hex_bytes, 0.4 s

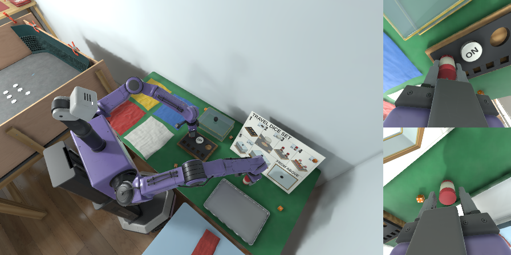R 274 1085 339, 0 100 0, 41 0 -91, 57. L -46 1080 647, -1 100 -1, 21 -1 -98, 39. Base. Camera 1146, -4 84 54, 100 4 0

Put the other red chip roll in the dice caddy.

7FD7FF8948008008006CF7FA800835800800800A44800800800
